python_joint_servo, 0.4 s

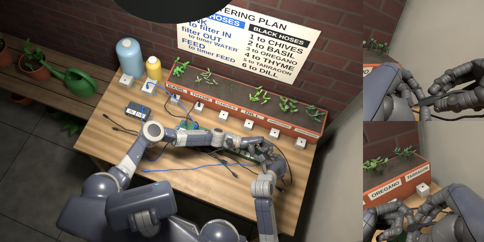R joints 80 54 -75 124 29 -81 94, 497 -311 1033, 52 37 -77, 57 -82 0, 12, tips 15 33 124, 24 60 125, 6 61 125, -10 40 66, -21 39 59. L joints -11 77 -109 44 41 29 111, 512 -309 1008, -40 -86 -32, -81 49 -32, 2, tips 18 -34 106, 18 -58 108, 7 -44 67, -10 -42 60, -22 -41 55. Torso joints 587. Base. Camera -50 -156 2372, 39 17 -91, 37 -93 -2
right.servo_j([1.391, 0.939, -1.306, 2.156, 0.504, -1.406, 1.637])
right.gripper.move(0.012)
right.move_thumb(0.015, 0.033, 0.124)
right.move_index(0.024, 0.060, 0.125)
right.move_middle(0.006, 0.061, 0.125)
right.move_ring(-0.010, 0.040, 0.066)
right.move_little(-0.021, 0.039, 0.059)
left.servo_j([-0.200, 1.337, -1.901, 0.768, 0.713, 0.513, 1.939])
left.gripper.move(0.002)
left.move_thumb(0.018, -0.034, 0.106)
left.move_index(0.018, -0.058, 0.108)
left.move_middle(0.007, -0.044, 0.067)
left.move_ring(-0.010, -0.042, 0.060)
left.move_little(-0.022, -0.041, 0.055)
torso.move(0.587)
base.move(0.000, 0.000, 0.000)

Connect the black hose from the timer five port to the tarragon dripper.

right.gripper.move(0.003)
right.move_thumb(0.015, 0.035, 0.125)
right.move_index(0.024, 0.055, 0.126)
right.move_middle(0.006, 0.053, 0.125)
right.move_ring(-0.010, 0.040, 0.065)
right.move_little(-0.021, 0.038, 0.059)
left.gripper.move(0.000)
left.move_thumb(0.018, -0.036, 0.106)
left.move_index(0.019, -0.054, 0.107)
left.move_middle(0.006, -0.044, 0.067)
left.move_ring(-0.010, -0.041, 0.061)
left.move_little(-0.021, -0.041, 0.055)
